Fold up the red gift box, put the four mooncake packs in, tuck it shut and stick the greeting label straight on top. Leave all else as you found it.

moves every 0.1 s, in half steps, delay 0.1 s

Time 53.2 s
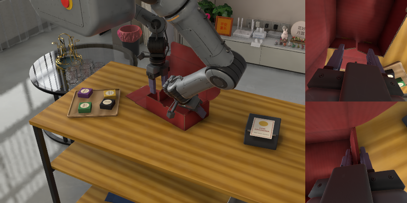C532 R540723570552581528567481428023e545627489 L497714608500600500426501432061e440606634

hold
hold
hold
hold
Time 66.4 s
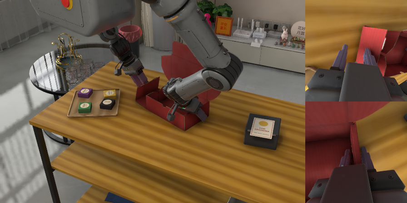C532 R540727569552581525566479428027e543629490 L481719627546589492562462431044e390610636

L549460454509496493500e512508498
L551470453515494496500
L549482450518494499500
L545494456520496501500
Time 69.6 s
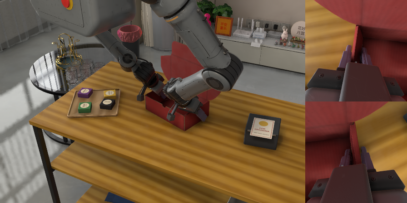C532 R540727569553581525566479428027e543629491 L501723612533581549566517427025e419625622

hold
hold
hold
hold
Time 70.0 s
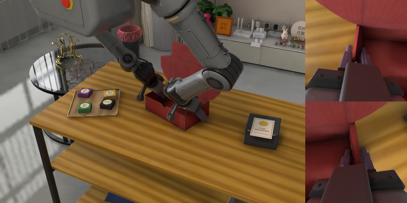C532 R540727569553581525566479428027e543629490 L501723612533581549566518427023e419625622

hold
L493504509506498503490
hold
L493502509
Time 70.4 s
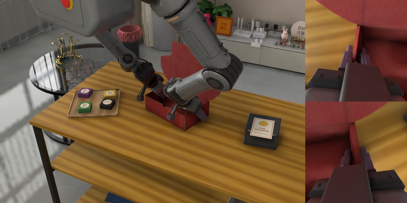C532 R540727569553581525566479428027e543629490 L501723612533581549566518427022e420625622

hold
hold
hold
hold
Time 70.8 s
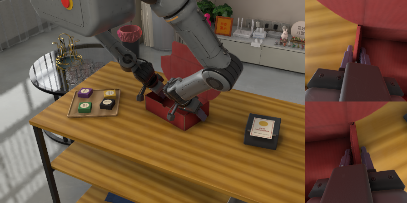C532 R540727569553581525566479428027e543629490 L501723613533581549566518427020e419625622

hold
hold
hold
hold
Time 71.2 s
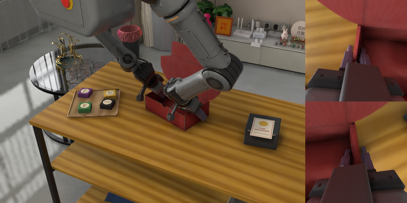C532 R540727569553581525566479428027e543629490 L501723613532581549566518427020e419625622

hold
hold
L495508507506496503510
L495514505506496503506
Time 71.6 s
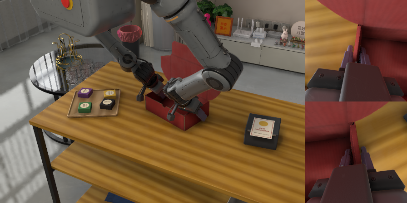C532 R540727569553581525566479428027e543629490 L501723613532581550566518427020e419625622

L495522505
L495526505e520506489
L497526506e520506489
L497522504e514506490
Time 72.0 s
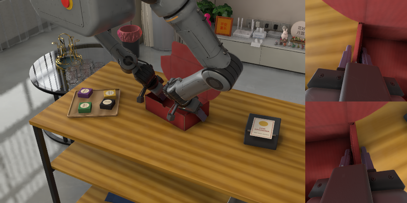C532 R540727569553581525566479428027e543629490 L500725613531581550566520428026e421626621

Le511504491
hold
hold
hold
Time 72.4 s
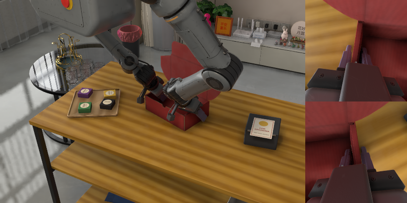C532 R540727569552581525566479428027e543629490 L500726613530581550566520428026e421627620

L499518506
L499522506
hold
hold
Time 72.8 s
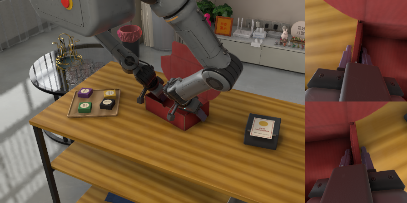C532 R540727569552581525566479428027e543629490 L500727613529581550566520428026e421627620

R502500502516500504503 L502500502492498485504
R497478506526498514500 L504478499483498475500
R492440501523500511500 L497442494487498478500
R486408496513500506500e545460466 L494408487492500485540e459462545
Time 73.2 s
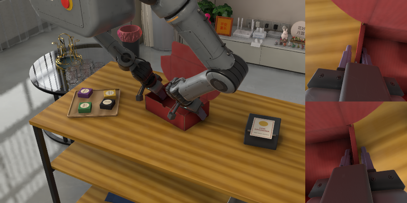C532 R539723570546582534568492427027e546628486 L500723612537582543568508427029e417626623

R491406489509500507500 L482408487493498493540e458462539
R501420482506500513500 L467426487492492497527
R514448472503500521500 L437464485488484502500
R529470464500500528500 L411500488485478508500
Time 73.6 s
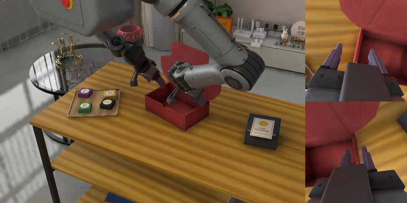C532 R538704567539584539568503426030e553620475 L494705609539584539572500430071e406619631

R538478457499500534500 L398514490482474510500
R543478455499500538500 L394516489482470510500
R545478464499500538500 L393516487482470510500e417496474
R546476476499500538470 L393516487482472512500e417492470
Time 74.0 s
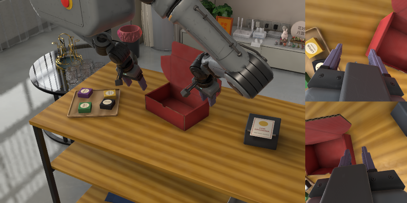C532 R547699557516591539565520426030e553615457 L471708607524591534585497447071e387619627

R545474496499500538500 L392516489482470512500e418490464
R546474515501500536500 L393518487482470512500e422488463
R548472535503498537500 L407528489484476510500e442488470
R550470547503498535500 L426540492487480508500e464492481
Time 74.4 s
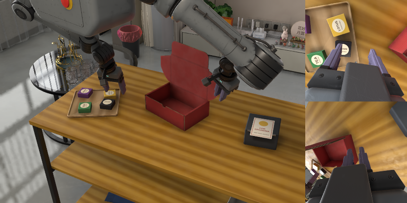C532 R557693558489591539556538427011e559609458 L447712604510596525595499467071e369617620

R535478535503498523500 L458532496491488505500e483496490
R512492514 L484512498
R500500500500500502500
hold
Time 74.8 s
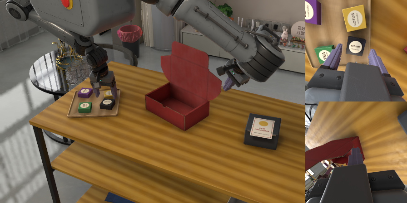C532 R562689564476588540551547428000e562608466 L439717603505598520597500474071e364615617

hold
R500502500
L502502500
R500504502 L504502501
hold
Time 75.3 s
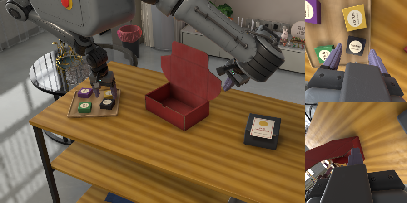C532 R562689564476588540551547428000e562608467 L439717603505598520597500474071e364615617

hold
hold
L500524502500502500496
L497546504
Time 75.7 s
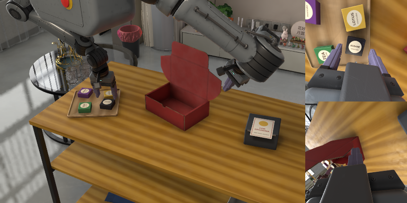C532 R562689564476588540551547428000e562609467 L440717603505598520597500474071e365616617

L500548502500502500500
L498538500500502500496
L500520500
L500506500500500500496
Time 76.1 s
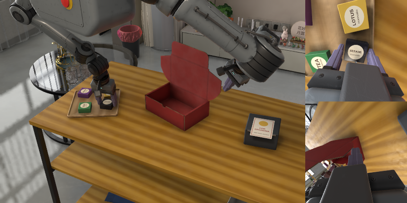C532 R563689564476588540551547428000e562609467 L439727603505598520596500473062e368619616

hold
L500500500500500500496
hold
L500500500500500500496
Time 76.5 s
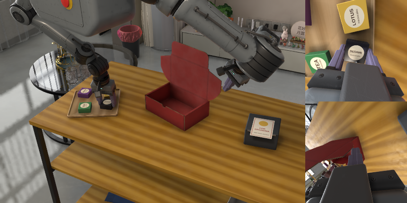C532 R562689564476588540551547428000e562609467 L439727603505598520596500473054e368619616

hold
L500500500500500500496
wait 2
L506458503500500500506
L515422506500504500500e482478514
L544432518500514500500
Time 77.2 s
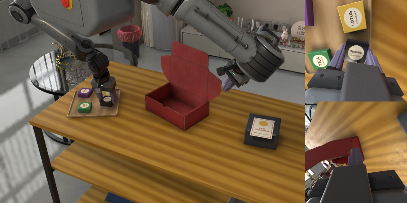C532 R563689564476588540551547428000e562609467 L440721604506598520596500472053e367618616

L577458527500524500500
L595474531500528500500
L598478534500530500500
L598478536500530500500e580534505
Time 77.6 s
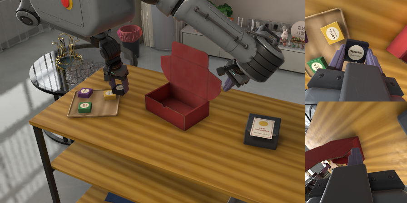C532 R563689564476588540551547428000e562609467 L457712610510598519589500455053e373621617

L598478536500530500500e585526512
L600478534500532500500e587520512
L597480528500530500500e589512510
L593484511500524500500
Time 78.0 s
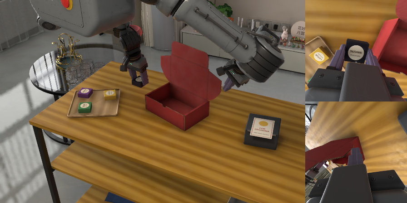C532 R562689564476588540551547428000e562609467 L480707617514598516576500435053e391627618

L590488488500516500500
L584494459500508500500
L579500438
L578502430
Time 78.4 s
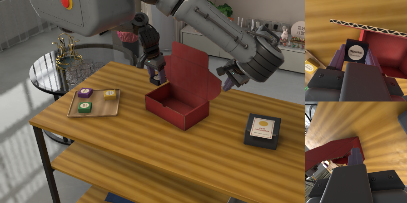C532 R563689564476588540551547428000e562609467 L499705612515598514568500427053e410630616

L578502430e580508465
L580500430e581500467
L580500430
L578502430
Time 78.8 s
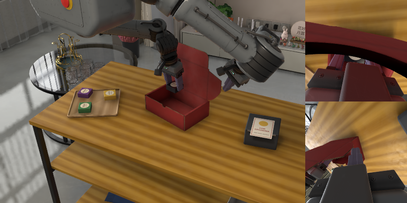C532 R562689564476588540551547428000e562609467 L517705597515598514569500427053e428633608

L572502435
L544500460
hold
hold
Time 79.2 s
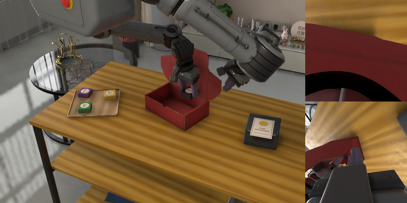C532 R563689564476588540551547428000e562609467 L530705585515598514569500427053e442631600

hold
hold
hold
L502540500
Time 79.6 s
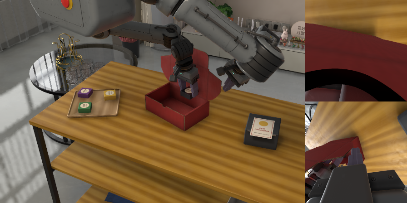C532 R563689564476588540551547428000e562609467 L529706585515598514569500427053e442631600

L502580500500502500500
L502584500
L502572502e525490491
L500554502
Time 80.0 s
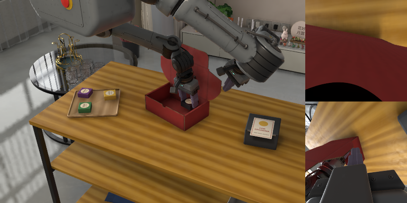C532 R562689564476588540551547428000e562609467 L529721585515598514568500427053e445629600

L500534502500500500515
L498518500
L500506498
hold
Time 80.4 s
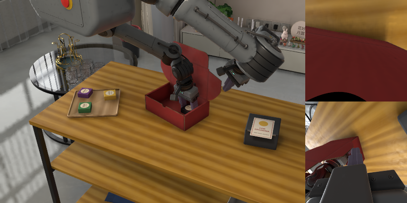C532 R562689564476588540551547428000e562609467 L529727586515598514568500427054e448628597

hold
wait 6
L498500500
hold
hold
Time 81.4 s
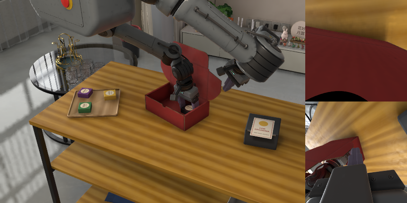C532 R563689564476588540551547428000e562609467 L529727586515598514568500427068e448628597

hold
L499454496
L495410495
L487404504
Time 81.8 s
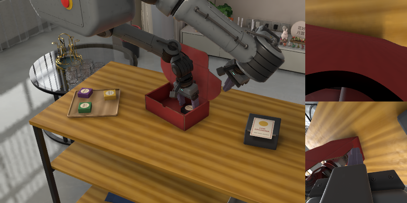C532 R563689564476588540551547428000e562609467 L529720585515598514568500427068e446629599

L476418511e464514513
L451450530e449514521
L426482550
L413498561
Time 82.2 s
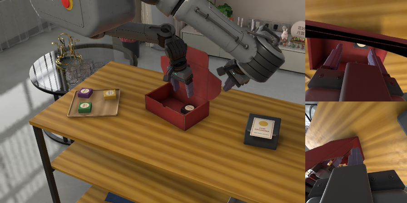C532 R563689564476588540551547428000e562609467 L521706589516598514568500427068e436632603

L411502560
L413502559e414494540
L413502559e415486543
L413502559e416482541
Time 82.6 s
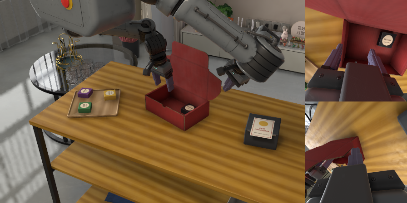C532 R563689564476588540551547428000e562609467 L501706603515598514568500427068e417633611

L412504554500504500503
L411506544500514500500
L410508534500522500500
L410510526500530500500
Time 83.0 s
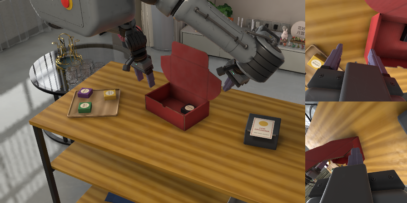C532 R562689564476588540551547428000e562609467 L481707614516598513563500422068e397627620

L408512520500534500500
L411512518500536500500
L411512516500536500500
L409512518500536500500
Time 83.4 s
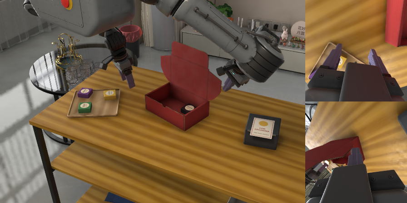C532 R562689564476588540551547428000e562609467 L461710618519598508540500408071e378616627

L411514518500536500500
L423526516500532500500
L442538510500524500500
L469528506500512500500
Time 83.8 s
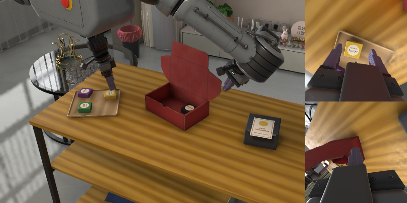C532 R562689564476588540551547428000e562609467 L443714622520598503516500401071e366604630

L490508501500504500500
L500500500
hold
hold
hold
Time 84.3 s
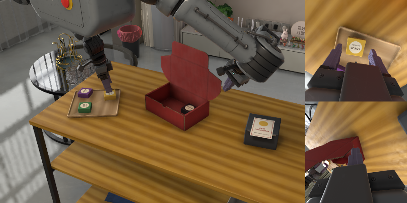C532 R563689564476588540551547428000e562609467 L441717622521598503512500401071e364603629

L500524500500500500496
L500546500e517524494
L500546498
L502534502
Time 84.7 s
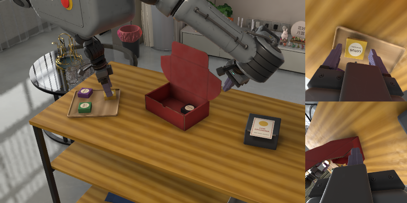C532 R562689564476588540551547428000e562609467 L441723622521598502512500401069e366606628

L500520500500500500496
hold
L500500500500500500496
hold
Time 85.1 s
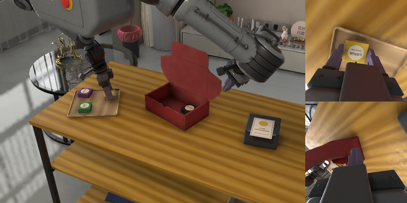C532 R562689564476588540551547428000e562609467 L441727622521598502512500401059e368609627

L500500500500500500496
hold
L500500500500500500496
hold
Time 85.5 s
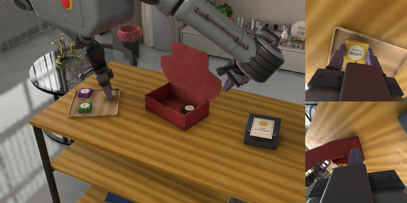C532 R562689564476588540551547428000e562609467 L441727622521598502512500401054e368609627

hold
L500500500500500500496
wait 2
L506458501500498500500
L516422500500492500506
L546432502500482500500
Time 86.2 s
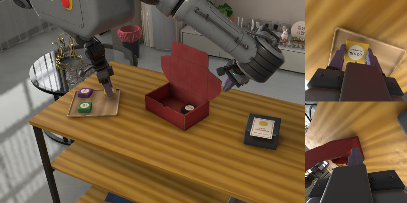C532 R563689564476588540551547428000e562609467 L442720622521598503514500401053e367607628

L579458497500472500500
L602472494500466500500
L604476496500462500500
L601478498500462500500
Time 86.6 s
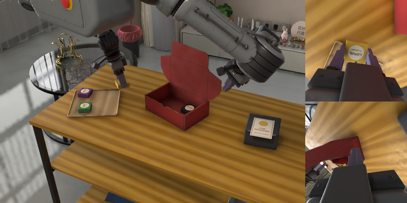C532 R563689564476588540551547428000e562609467 L459711622520598508535500406053e373611629

L601478498500462500500e591550486
L602478496500464502500
L600480492500466500500
L594486475500474500500
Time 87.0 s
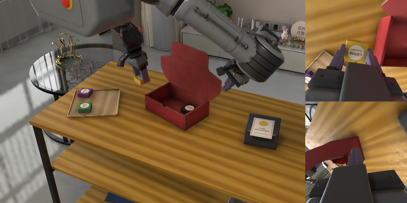C532 R563689564476588540551547428000e562609467 L482706621517598513560500420053e393622625

L589492458500484500500
L586498445
L586502437e588516466
L584504433e586508466
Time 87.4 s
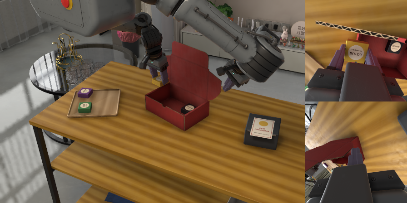C532 R562689564476588540551547428000e562609467 L502705611515598514568500427053e413630617

L579502438e578504464
L548500462
L514500488
L496502501500500500500
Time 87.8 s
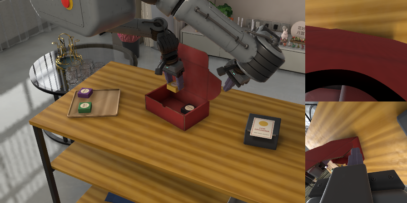C532 R563689564476588540551547428000e562609467 L516705600515598514568500427053e429631610

L498500502
L502506500
L502540500
L502574502
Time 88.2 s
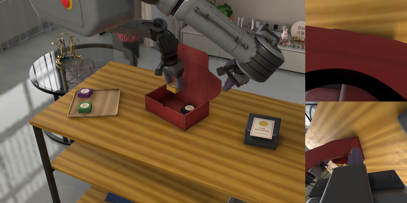C532 R563689564476588540551547428000e562609467 L515707600515598514568500427053e429631610

L501582504
L502572502
L500554502
L500536502500500498515
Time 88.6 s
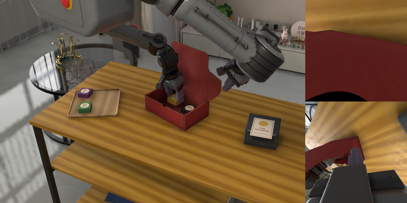C532 R563689564476588540551547428000e562609467 L516724601515598514568500427053e432630610

L500518502
L500504500500500500500
hold
hold
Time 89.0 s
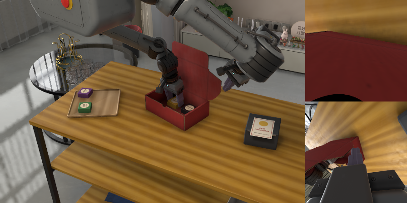C532 R563689564476588540551547428000e562609467 L516727601515598514568500427056e433630609

hold
hold
hold
L499456496e490496515
L495412495
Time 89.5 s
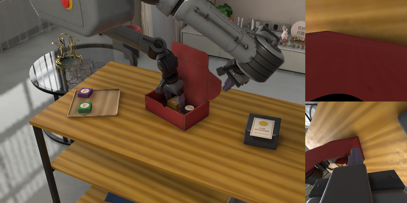C532 R563689564476588540551547428000e562609467 L515726601515598514568500427068e433630609

L488402500
L474418500
L445452506
L415482516e423502517
